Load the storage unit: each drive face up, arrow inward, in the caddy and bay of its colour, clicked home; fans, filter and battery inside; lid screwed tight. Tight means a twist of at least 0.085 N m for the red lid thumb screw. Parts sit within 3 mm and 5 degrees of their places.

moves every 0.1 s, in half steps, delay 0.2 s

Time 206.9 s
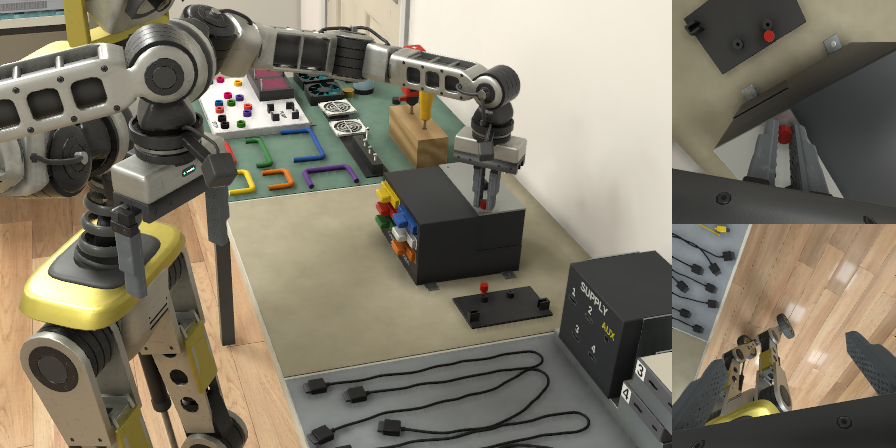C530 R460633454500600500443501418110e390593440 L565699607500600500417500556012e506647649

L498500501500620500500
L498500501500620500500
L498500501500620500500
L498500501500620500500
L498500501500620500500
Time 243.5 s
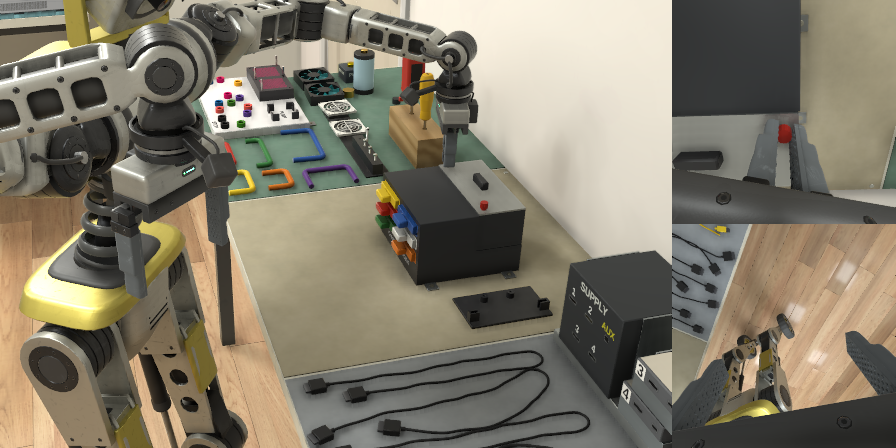C530 R460633454500600500443501418110e390593440 L553699648500600500510500599012e486636672

L500500500500620500500
L500500500500620500500
L500500500500620500500
L500500500500620500500
L500500500500620500500
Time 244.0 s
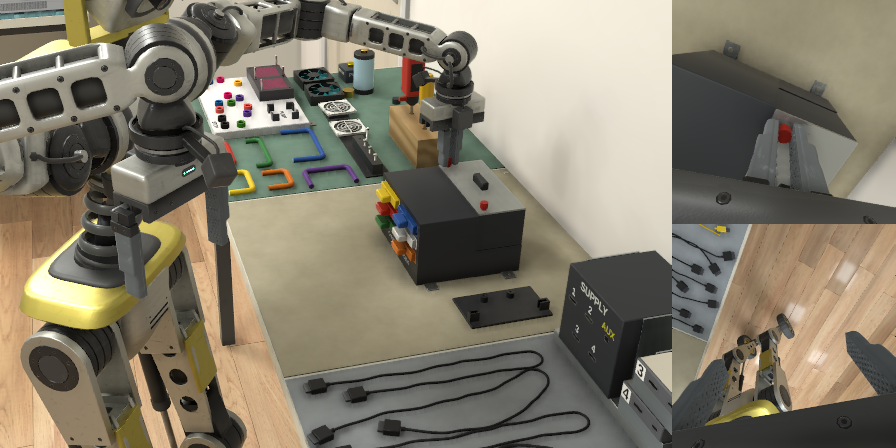C530 R460633454500600500443501418110e390593440 L553699648500600500594500534012e486635672

L500500500500620500500
L500500500500620500500
L500500500500620500500
L500500500500620500500
L500500500500618500500
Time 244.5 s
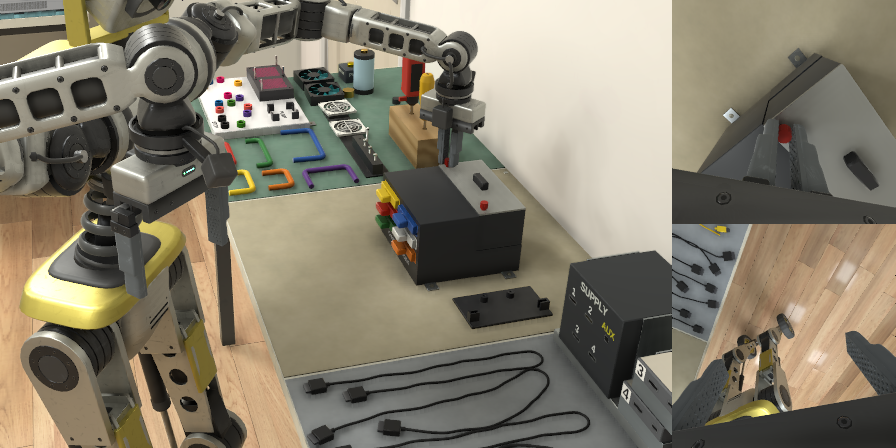C530 R460633454500600500443501418110e390593440 L553699648500600500571500430012e486636672

L500500500500610500510
L500500500500570500509
hold
hold
L500500500500492500500
